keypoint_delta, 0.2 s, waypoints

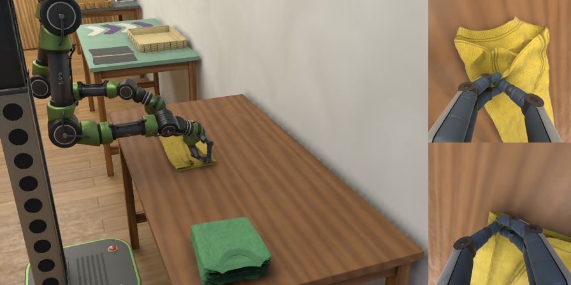R -49 848 1646, 40 91 13, -70 39 -59, 0, tips 0 -7 146, 12 6 147, -12 5 147. L -226 836 1911, 36 93 12, 93 -34 -15, 0, tips 0 5 146, 12 -5 148, -12 -1 146. Base. Camera 876, -1 43 90, 100 3 0

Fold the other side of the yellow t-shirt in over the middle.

R497501498502499502502499502t500517491i500485492m500487494 L495503495500499499500499500t500484492i500517492m500509495 B500500500
